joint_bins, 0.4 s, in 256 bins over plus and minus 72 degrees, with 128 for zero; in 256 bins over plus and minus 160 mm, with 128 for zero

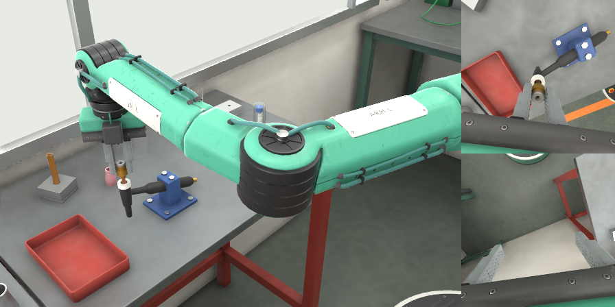R joints 113 16 -91 84 -69 97 -110, 578 2 310, 0 0 -100, 0 100 0, 110. L joints 106 89 -99 78 89 -97 144, 453 746 153, 0 -1 -100, -42 -91 0, 20. Torso joints 576. Camera -323 984 698, 71 -44 -55, -54 -84 -2

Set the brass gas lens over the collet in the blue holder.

128 128 128 128 128 128 128 255 126 128 127 128 129 131 128 31 128
